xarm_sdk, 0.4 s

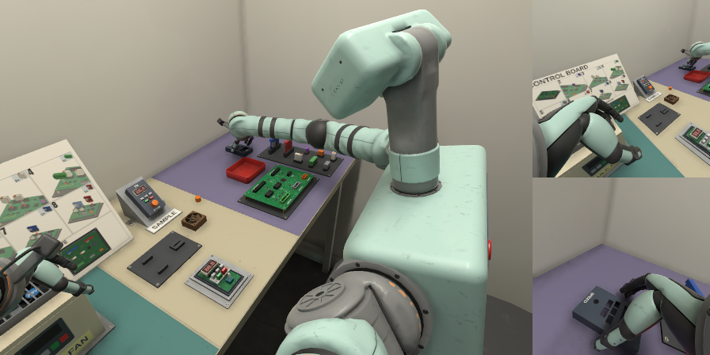R 764 -430 26, 47 -3 -88, -7 -100 0, 76, tips 13 -5 104, 18 83 105, 3 84 105. L 481 332 217, -9 -52 -85, -99 17 0, 32, tips 13 -9 104, 13 -70 105, 5 -37 62. Base. Camera 94 417 564, 46 -71 -54, -85 -53 -2
right.set_servo_cartesian([763.7, -429.8, 25.8, -179.9, -27.8, -4.0])
right.set_gripper_position(802)
right.move_thumb(12.8, -5.1, 104.4)
right.move_index(17.8, 83.5, 105.4)
right.move_middle(3.5, 83.6, 105.3)
left.set_servo_cartesian([480.6, 332.0, 217.5, 180.0, -32.0, -99.9])
left.set_gripper_position(336)
left.move_thumb(12.7, -9.0, 104.3)
left.move_index(12.5, -70.1, 105.5)
left.move_middle(5.3, -36.8, 62.1)
base.move(0.0, 0.0, 0.0)

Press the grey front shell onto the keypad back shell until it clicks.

right.set_servo_cartesian([769.3, -431.2, 18.0, -180.0, -27.9, -3.9])
right.set_gripper_position(803)
right.move_thumb(12.9, -5.5, 104.5)
right.move_index(17.7, 83.3, 105.5)
right.move_middle(3.5, 82.8, 105.7)
left.set_servo_cartesian([480.7, 332.0, 217.6, 180.0, -32.0, -99.9])
left.set_gripper_position(334)
left.move_thumb(12.8, -8.8, 104.3)
left.move_index(12.8, -70.1, 104.9)
left.move_middle(5.3, -36.7, 62.3)
base.move(-0.1, 0.1, 0.0)
